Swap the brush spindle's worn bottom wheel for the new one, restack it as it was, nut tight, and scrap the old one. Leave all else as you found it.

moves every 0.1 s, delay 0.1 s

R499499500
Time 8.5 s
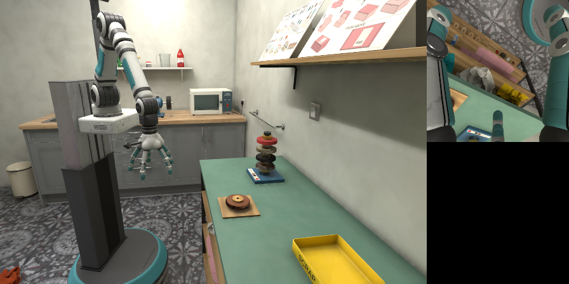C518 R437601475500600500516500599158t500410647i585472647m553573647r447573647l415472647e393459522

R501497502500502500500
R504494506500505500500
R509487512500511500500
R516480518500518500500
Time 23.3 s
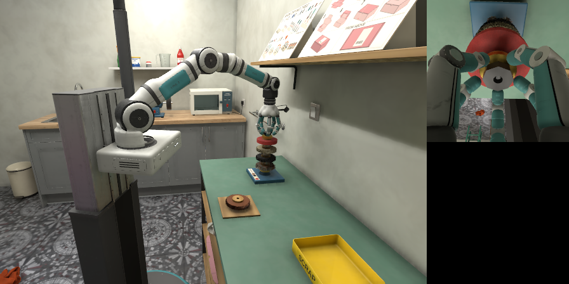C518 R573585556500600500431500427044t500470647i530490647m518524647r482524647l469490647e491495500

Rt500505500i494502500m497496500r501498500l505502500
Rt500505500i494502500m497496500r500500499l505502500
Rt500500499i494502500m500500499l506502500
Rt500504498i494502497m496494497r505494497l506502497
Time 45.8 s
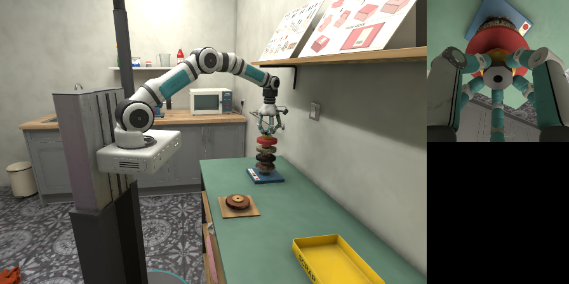C518 R572583556500600500404500528041t500471646i529491646m517523646r483522647l473492646e490495500

R499499499500554499500r499501500l499499500
R498499499501554500500t500499500r499502500l498499500
R498499499501553500500i500500501m501501500
R499498498500553500500t500499500i501500500l499499501
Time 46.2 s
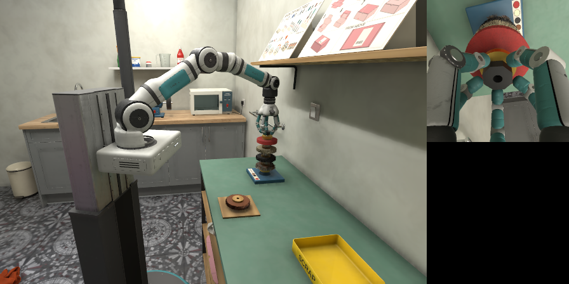C518 R572584556500600500453500588045t500470646i529491646m518524646r482524647l471491646e490495500

R499499499500553500500
R498499499500554500500
R498499499501554500500
R498498499501553500500
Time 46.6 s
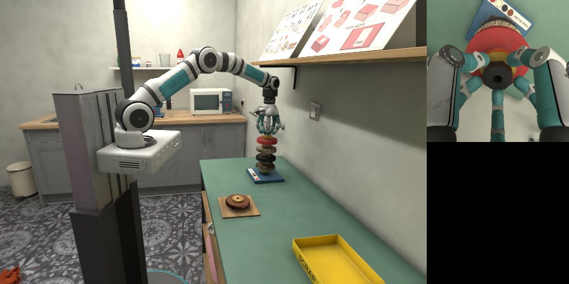C518 R572584556500600500529500596047t500469646i530491646m519525646r481525647l470490647e490495500

R499498499500553500500
R499499499500553500500
R499499499500554500500
R498499499501554500500
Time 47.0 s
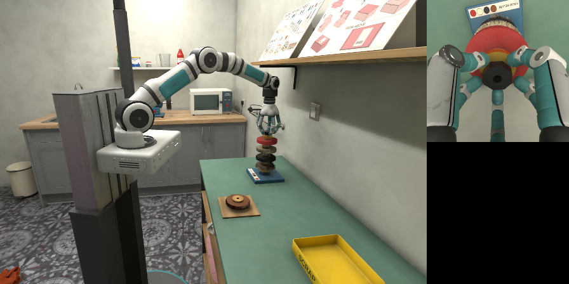C518 R572584556500600500588500548047t500469646i530491646m519525646r481525647l470490647e490495500

R498499499501553500500
R499498499500553500500
R499498499500553500500
R498499499501553500500
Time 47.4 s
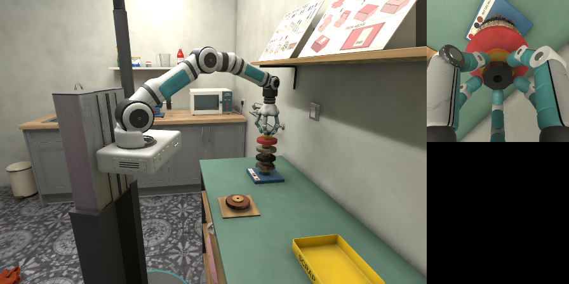C518 R573583556500600500596500472047t500469646i530491646m519525646r481525647l470490647e490495500

R498499499501554500500
R499498499500554500500
R499499499500553500500
R498499499500553500500
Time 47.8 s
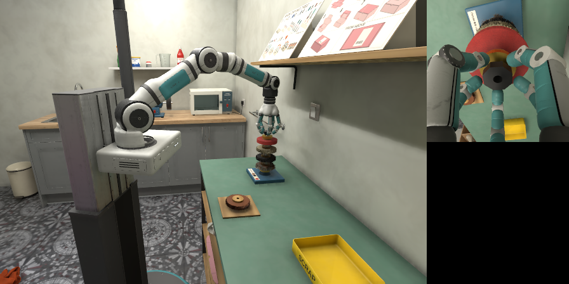C518 R573583556500600500548500412047t500469646i530491646m519525646r481525647l470490647e490495500

R498499499500554500500
R499498499500554500500
R499499499500553500500
R499499499500553500500
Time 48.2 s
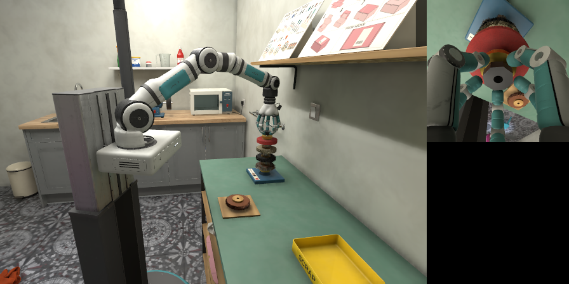C518 R572583556500600500471500404047t500469646i530491646m519525646r481525647l470490647e490495500

R498499499500540499500
R498498499500519499500
hold
hold
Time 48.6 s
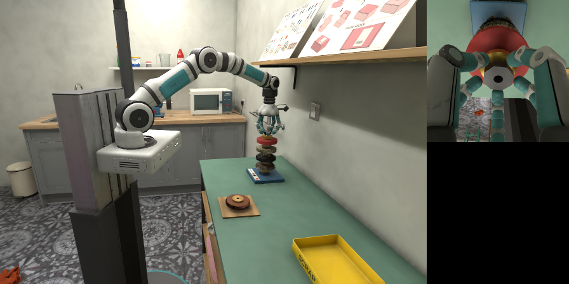C518 R572583556500600500432500427047t500469646i530491646m519525646r481525647l470490647e490495500

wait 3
R498499499
hold
hold
Ri500499500
R499499498501499500500t500503500i497500500m498498500r502497500l504501500
R499499498501498500500t500504500i496501500m497497500r503496500l505502500
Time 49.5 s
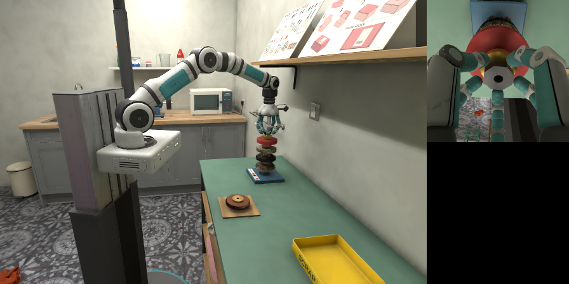C518 R572584556500600500432500427046t500469646i530490646m519525646r481525647l471490647e490494500

R499499498500497500500t500504500m497497500r503496500l505502500
R498499499500492500500t500504500i496501500m497496500r503496500l505502500
R498499499500475500500t500504500i496501500m498496500r503496500l500500499
R499498499500457500500t500499500i501500500m498496500r503496500
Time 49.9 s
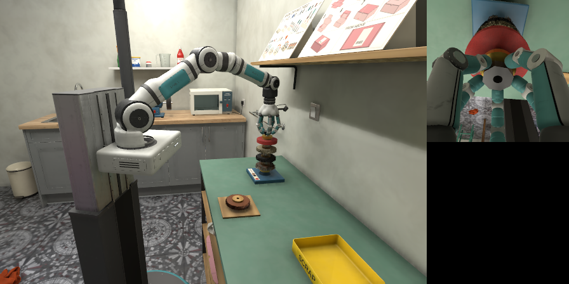C518 R572584556500600500440500420037t500473647i527492647m515522647r484521647l475491647e490494500

R499499499500449500500t500503498i496501498m498497498r503497498l506502497
R498499499500447500500t500508496i489503495m494492495r507491494l514505495
R498499500500446499500t500513494i482505492m491487492r511487491l519506492
R499498500500446499500t500513494i482505491m490486491r512486490l518506491
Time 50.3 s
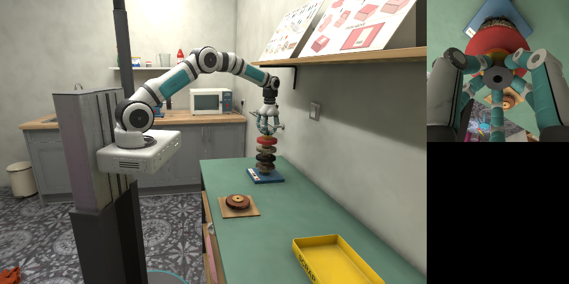C518 R572584556500600500510500401035t500474646i526492646m515520646r485519646l476492646e490495500

R499498499500446500500i482504491
R499498499500447500500
R498498499500447500500r511486491
R498498499500446500500l518504492
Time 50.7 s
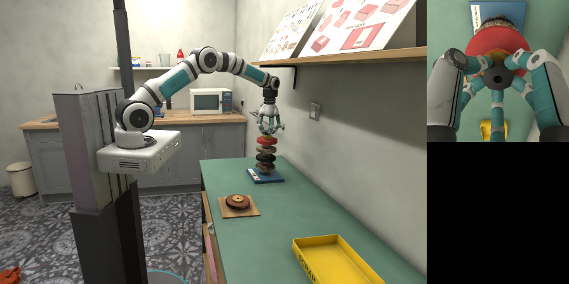C518 R572584556500600500577500437034t500475646i526493646m515520646r485519646l476493646e490495500

R498498499500446500500
R498498499500446500500
R498498499500447499500
R498498499500447499500
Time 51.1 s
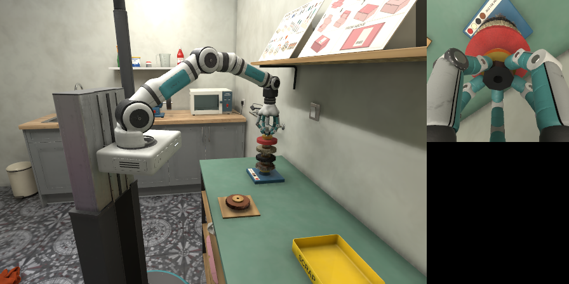C518 R573584556500600500599500510034t500475646i526493646m515520646r485519646l476493646e490495500

R498498499500446500500
R498498499500446500500i482503492r512487491l518504491
R498498499500446500500
R498498499500446500500
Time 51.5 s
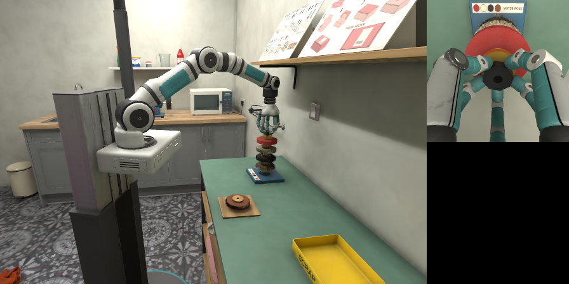C518 R573584556500600500563500578034t500475646i526493646m514520646r485519646l476493646e490495500

R498498499500446500500
R498498498500447500500
R498498498500447500500
R498498498500446500500
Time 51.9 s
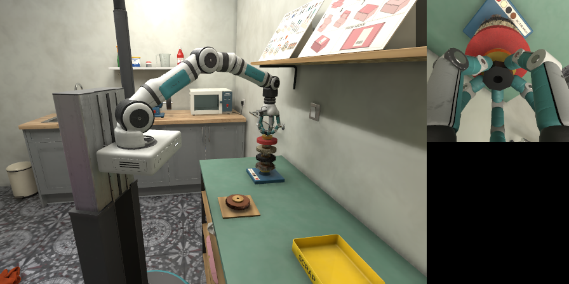C518 R573584556500600500490500599034t500475646i526492646m514520646r485520646l476493646e490495500

R498498498500446500500
R498498498500447500500r513487491l519503491
R498498498500447500500
R498498498500446500500
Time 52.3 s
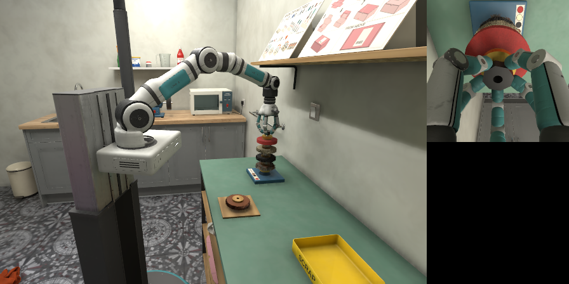C518 R572583556500600500422500563034t500475646i526492646m514520646r485519646l476492646e490495500

R498498498500446500500
R498498498500446500500
R499498498500447500500
R499498498500460500500
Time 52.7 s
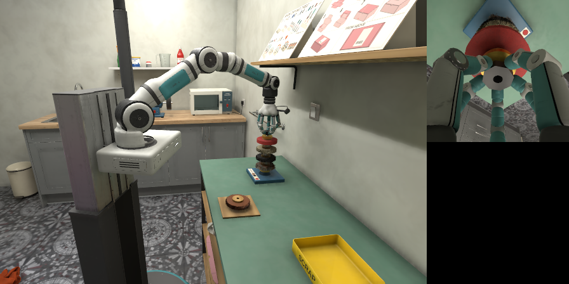C518 R572583556500600500401500489034t500475646i526492646m515520646r485519646l477492646e490494500

R499498498500481500500
hold
hold
R499498498500501500500t500508497i487502495m493490495r509491495l514502494
R499498498500503500500t500502499i496501499m498497499r503497499l504501499
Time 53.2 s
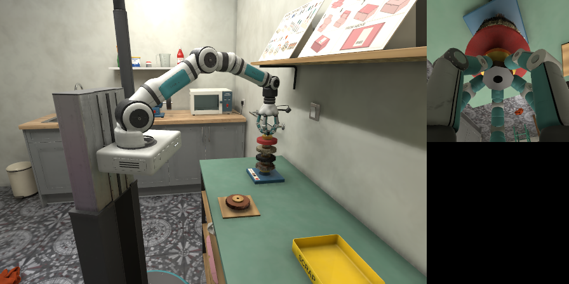C518 R572583556500600500407500463034t500475646i526492646m515520646r485519646l477492646e490494500

R499498498500504500500t500499500i501500500m500501500r500501500l499500500
R499499498500508500500
R499499499500525500500m500501499r500500499
R499499499500543500500t500499499i501500499r500500499l500499499
